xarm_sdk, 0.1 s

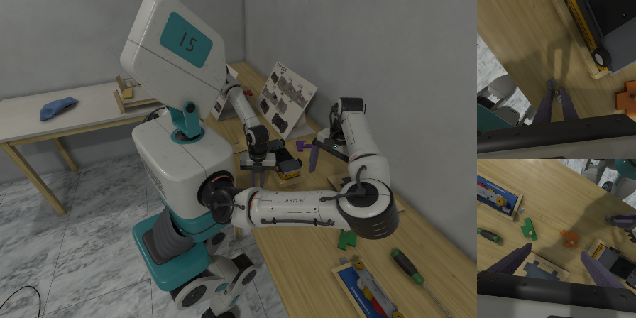R 400 -299 934, 0 0 -100, 0 100 0, 128. L 286 -70 784, -1 0 -100, 74 -67 -1, 20. Base. Camera -156 -571 1506, 44 62 -65, 79 -61 -5
right.set_servo_cartesian([399.6, -299.1, 933.7, 180.0, 0.0, 180.0])
right.set_gripper_position(850)
left.set_servo_cartesian([286.4, -69.7, 784.1, -179.6, 0.4, 47.9])
left.set_gripper_position(133)
base.move(0.0, 0.0, 0.0)

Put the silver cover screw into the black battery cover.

right.set_servo_cartesian([399.4, -298.9, 933.9, 180.0, 0.0, 180.0])
left.set_servo_cartesian([286.4, -69.6, 784.1, -180.1, 0.4, 47.9])
left.set_gripper_position(0)
base.move(0.2, 0.1, 0.0)
